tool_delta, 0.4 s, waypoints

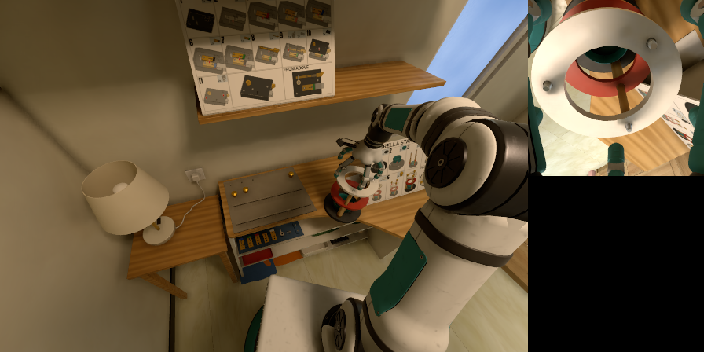R 366 557 516, 1 100 9, 97 -4 25, 144, tips 0 -82 147, 78 -25 147, 47 65 147, -46 64 147, -76 -25 147. Camera 817, 0 75 66, 100 0 0

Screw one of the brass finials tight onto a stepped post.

R532465489488516445472t500510500i483505500m489486500r510485500l517506500
